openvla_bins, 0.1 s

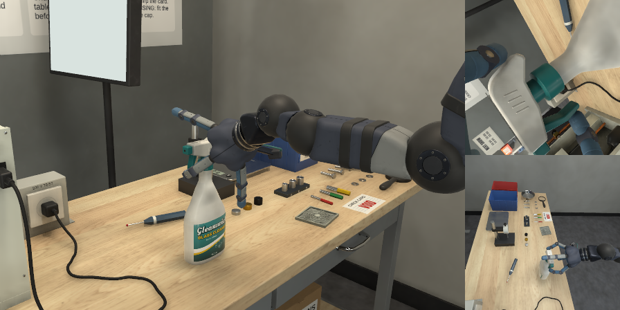R -55 10 965, -52 30 80, -63 50 -59, 89, tips 0 -53 147, 115 0 129, 0 52 147, -115 0 129. Base. Camera 535, 2 -95 -31

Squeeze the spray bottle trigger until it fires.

129 128 129 130 129 126 117 128 128 128 128 128 128 128 128 128 128 128 128 128 128 128
